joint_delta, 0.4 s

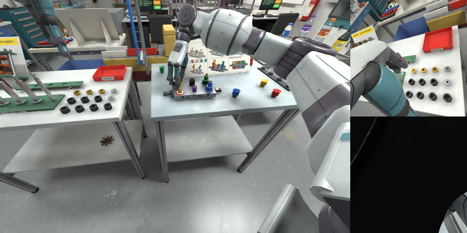R joints 117 67 -72 89 123 -97 -83, 676 -416 56, 0 -1 -100, -33 94 0, 26, tips 21 33 154, 34 79 156, 9 79 155. L joints 138 24 -74 99 68 -98 70, 768 -45 265, 0 0 -100, -100 0 0, 119, tips 22 14 152, 30 -130 154, 6 -130 154. Torso joints 286. Base. Camera 240 -51 377, 55 -44 -71, -62 -78 0

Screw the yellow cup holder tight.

R500500500500500500500481t504537487i497483493m499485493 B500500500
